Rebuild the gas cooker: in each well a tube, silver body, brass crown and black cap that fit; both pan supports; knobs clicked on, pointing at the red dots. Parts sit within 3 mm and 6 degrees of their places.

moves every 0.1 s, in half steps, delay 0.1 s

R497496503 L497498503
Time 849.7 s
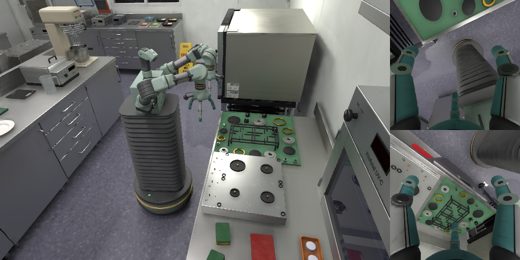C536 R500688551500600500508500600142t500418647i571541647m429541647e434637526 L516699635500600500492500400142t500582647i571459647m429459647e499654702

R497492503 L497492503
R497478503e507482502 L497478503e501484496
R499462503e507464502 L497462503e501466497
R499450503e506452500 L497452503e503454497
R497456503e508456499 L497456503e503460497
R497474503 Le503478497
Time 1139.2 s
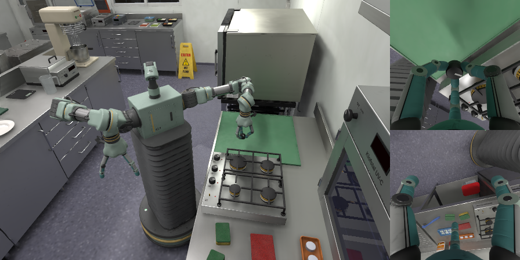C536 R414680436500600500584500555142t500418647i571541647m429541647e354630472 L558730540500600501595500469028t500521645i519489645m481489646e571680605

L425482377498452501500e507488351
L425482377498452501500e497494348
L425484377498452501500e488494351
L425484377500450500500t500472483i465522472m536521471e477494350
L425486377500450500500e467496353
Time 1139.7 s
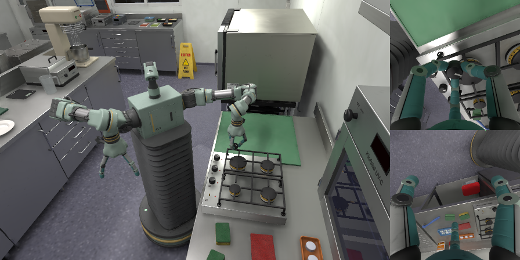C536 R414680435500600500584500555142t500418647i571541647m429541647e354629472 L543727514500600500600500502028t500521645i519489645m481489646e570677575

L425486377500450500500e458498356
L425488377498452501500
L425490377498452501500t500471483i465523471m537520470
L425494377498452501500
L425496379498452501500
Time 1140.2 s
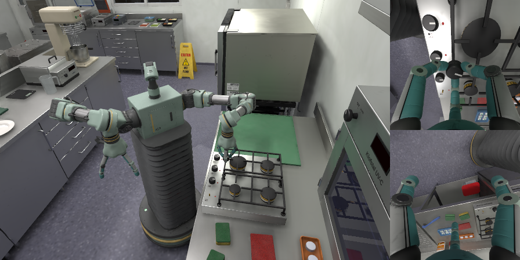C536 R414680435500600500584500555142t500418647i571541647m429541647e354629472 L526725485499600501592501540028t500521645i519489645m481489645e560677546

L425500379498454501500
L425506379498458501500
L429514382497464499500
L434526391497472499500
L447538412497482499500
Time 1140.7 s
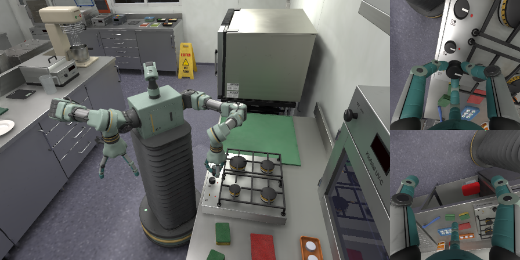C536 R414681435500600500584500555142t500418647i571541647m429541647e354629473 L511727460499600500576500565027t500521645i520489645m481489645e542678523

L460546435
L478546463498496501500
L490538482
L497524497
hold
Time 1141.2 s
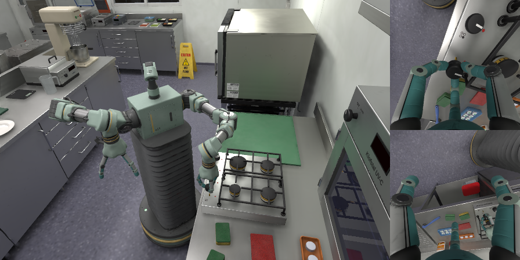C536 R414680435500600500584500555142t500418647i571541647m429541647e354629473 L506736450499600500573501568027t500521645i520489645m481489645e533684516

hold
hold
hold
L501498504
hold
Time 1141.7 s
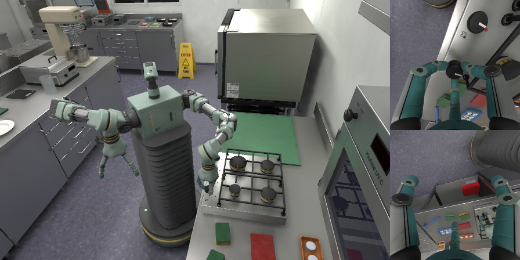C536 R414680435500600500584500554142t500418647i571541647m429541647e354629473 L506736451499600499573501568027t500521645i520489645m481489645e533684516

hold
hold
hold
L504498505
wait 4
L504510505500506500500
L506520506499510498500
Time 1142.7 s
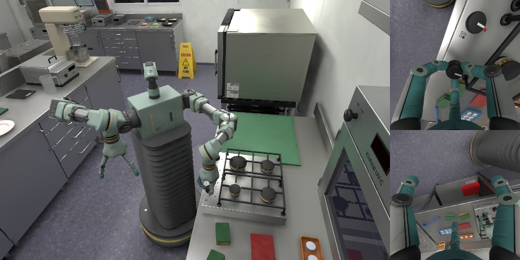C536 R414680435500600500584500555142t500418647i571541647m429541647e354629473 L506737451499600499574501567027t500521645i520489645m481489645e534685516

L506532506499512498500m536522470
L504532507
L502528506
L501520504500502500500
L499512503
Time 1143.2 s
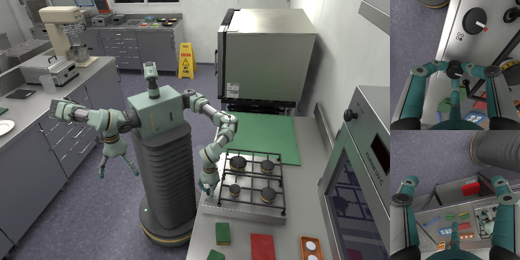C536 R414680435500600500584500555142t500418647i571541647m429541647e354629473 L507743451500600499577501563028t500521645i519489645m481489645e535688517

hold
L501504504
hold
hold
hold
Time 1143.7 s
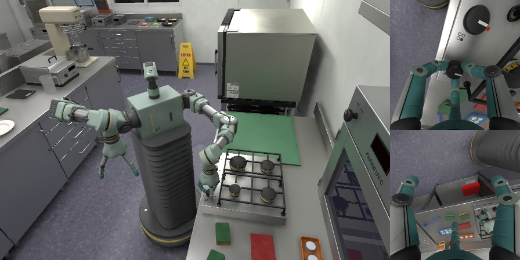C536 R414681435500600500584500554142t500418647i571541647m429541647e354629473 L507744451500600500578500563027t500521645i519489645m481489645e535689517

L502502506
L502510506
L502522506
L502530506
L502532506
L502536506i464523471m537521470
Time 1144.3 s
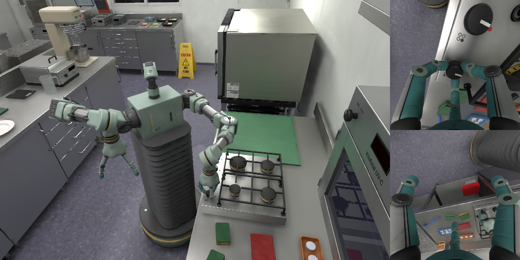C536 R414680436500600500584500555142t500418647i571541647m429541647e354629472 L507746451500600499578501563027t500521645i519489645m480489645e535691517

L504538505t500469481i463522470m538521469
L504538505t500469480i462522469m539522468
L504534505
L502530506
L501518504
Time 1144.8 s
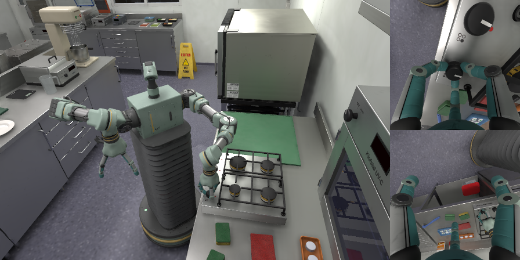C536 R414680436500600500584500555142t500418647i571541647m429541647e354629472 L507747451500600498578501563027t500520644i519488644m480489645e535691517

L501506504
L502498506t500469481i462523469m540523467
L504492505
hold
L502490506t500468480i462524467
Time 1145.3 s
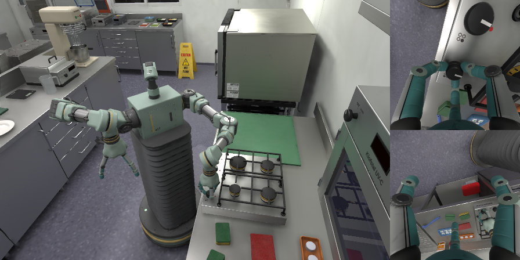C536 R414681435500600500584500554142t500418647i571541647m429541647e354629472 L507746451500600499578501563028t500521644i519487645m480489645e535691517

hold
hold
hold
L499496504
hold
hold
hold
L501498504
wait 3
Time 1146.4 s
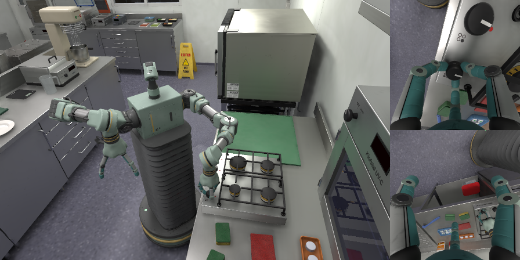C536 R414680435500600500584500554142t500418647i571541647m429541647e354629473 L507746451500600499578501563028t500521644i519487645m480489645e535691517

L501496504t500477487i471519479m531516479
L501494504t500493497i490506496m510505496
L502492506t500501500i501500500m499500500
Lt500502500i502499500m499499500
Lt500503500i502499500m498499500
L501496504t500504500i503499500m497498500
Lt500508501i507497500m493496500
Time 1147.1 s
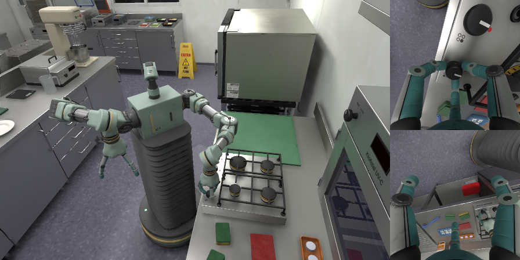C536 R414680435500600500584500555142t500418647i571541647m429541647e354629473 L507746451500600500578500563037t500526645i522485646m476487646e535690517

Lt500508501m494496500
Lt500506501
Lt500504501i503500501
Li502500501
L501496504
L501490504
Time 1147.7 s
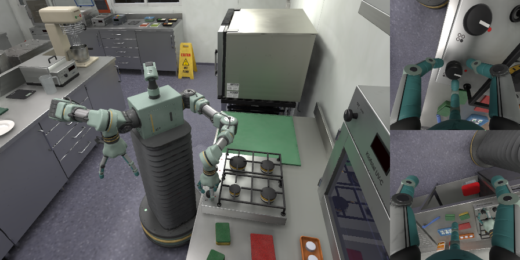C536 R414680435500600500584500555142t500418647i571541647m429541647e354629473 L507746451500600500578500563052t500534646i529483647m470483646e535690517

L501478504
L499464504
L499444504
L499426504
L497406503
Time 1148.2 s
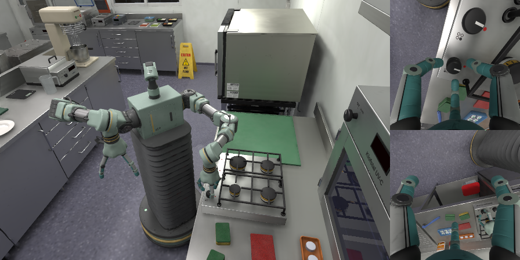C536 R414680435500600500584500555142t500418647i571541647m429541647e354629473 L507737451500600499578500563052t500534646i529483647m470483646e535685517

L493392504
L483388507
L476392510
L470404510
L470420510
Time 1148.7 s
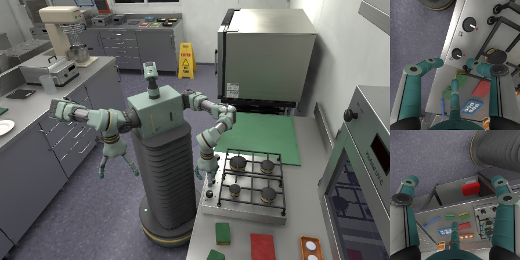C536 R414680435500600500584500555142t500418647i571541647m429541647e354629473 L503715452500600499578500563052t500534646i529483647m470483646e531670516

L473440509
L480458509
L490474507
hold
hold
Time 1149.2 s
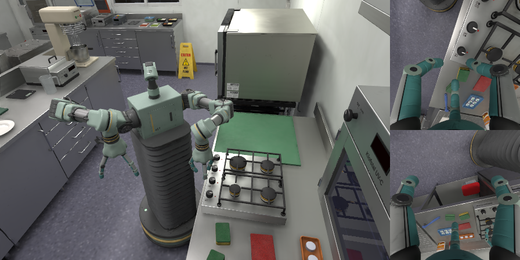C536 R414680435500600500584500555142t500418647i571541647m429541647e354629472 L500709453500600500578500563052t500534646i529483647m470483646e528664516

L501498504
hold
hold
hold
hold
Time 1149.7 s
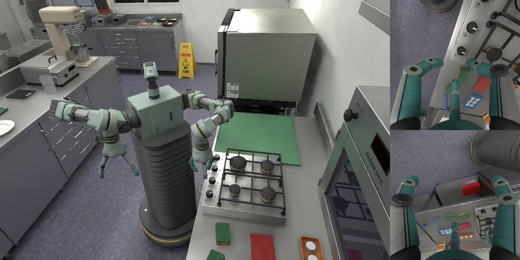C536 R414680435500600500584500555142t500418647i571541647m429541647e354629473 L500709453500600500578500563052t500534646i529483647m470483646e528664516

hold
hold
hold
hold
hold
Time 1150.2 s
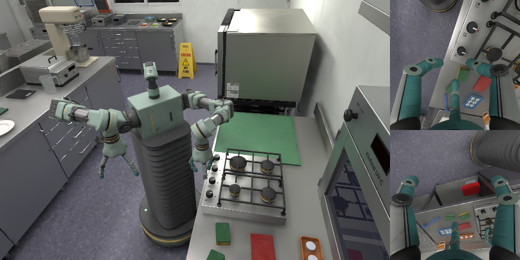C536 R414680435500600500584500555142t500418647i571541647m429541647e354629473 L500709453500600500578500563052t500534646i529483647m470483646e528664516

done
